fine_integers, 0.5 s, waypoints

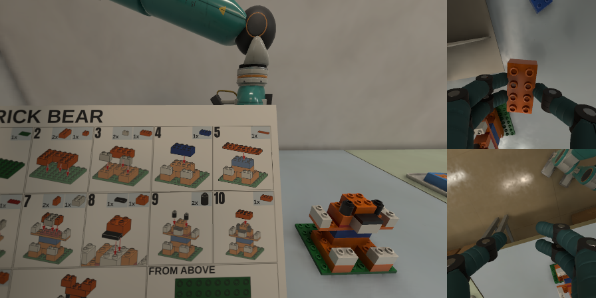R 333 -237 215, -2 0 -100, -52 86 1, 34, tips 0 -26 145, 12 25 147, -12 24 146. L 436 248 144, -4 -4 -100, 85 52 -6, 25, tips 0 20 145, 12 -21 146, -12 -22 146. Base. Head 45 23. Camera 174 65 290, 65 65 -39, 70 -71 0
33258,-23727,21505,8363,-30123,-21,3353,0,-2623,14539,1152,2475,14689,-1151,2406,14613,43630,24801,14372,-15223,-27233,818,2485,0,2049,14461,1151,-2135,14648,-1151,-2158,14642,0,0,0,7807,3993

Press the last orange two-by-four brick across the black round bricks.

33256,-23733,21556,8365,-30139,-28,3387,0,-2670,14509,1151,2487,14684,-1151,2357,14643,47673,8568,16175,-12224,-28816,933,1006,0,-1111,12784,1152,663,13452,-1152,532,13451,2,1,-1,7789,3994
